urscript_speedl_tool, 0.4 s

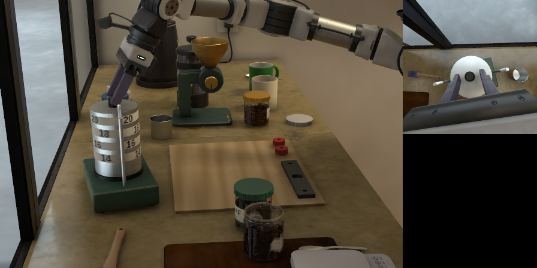R -192 395 1291, -47 87 -13, -27 -1 96, 44. Base. Camera 620, -1 35 94, 100 2 0

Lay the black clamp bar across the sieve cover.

speedl(in_tool([-0.059, -0.009, -0.115, -0.07, -0.05, 0.12]), a=5)
rq_move(123)
set_base([0.000, 0.000, 0.000])
